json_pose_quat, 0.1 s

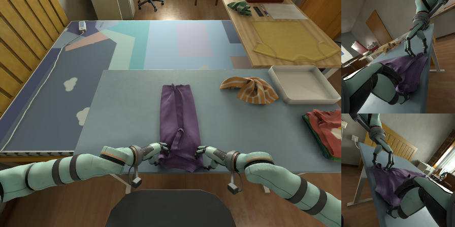R 289 -116 796, -6 34 -94, 80 59 16, 33, tips 13 16 104, 18 61 105, 4 62 105. L 302 32 797, -7 -34 -94, -74 65 -18, 32, tips 13 -17 105, 18 -61 105, 3 -62 105. Base. Head 0 50. Camera 124 0 1371, 55 0 -83, 0 -100 0
{"right": {"position": [0.289, -0.116, 0.796], "rotation": [0.105, -0.433, -0.884, -0.141], "gripper": 0.033, "thumb": [0.013, 0.016, 0.104], "index": [0.018, 0.061, 0.105], "middle": [0.004, 0.062, 0.105]}, "left": {"position": [0.302, 0.032, 0.797], "rotation": [0.101, 0.394, -0.902, 0.144], "gripper": 0.032, "thumb": [0.013, -0.017, 0.105], "index": [0.018, -0.061, 0.105], "middle": [0.003, -0.062, 0.105]}, "base": [0.000, 0.000, 0.000], "head": [0.001, 0.874]}

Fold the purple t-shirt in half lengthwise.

{"right": {"position": [0.290, -0.116, 0.796], "rotation": [0.105, -0.433, -0.884, -0.142], "gripper": 0.025, "thumb": [0.013, 0.020, 0.104], "index": [0.018, 0.057, 0.105], "middle": [0.004, 0.057, 0.105]}, "left": {"position": [0.301, 0.032, 0.797], "rotation": [0.101, 0.393, -0.903, 0.144], "gripper": 0.024, "thumb": [0.013, -0.021, 0.105], "index": [0.018, -0.055, 0.105], "middle": [0.004, -0.057, 0.105]}, "head": [0.003, 0.871]}
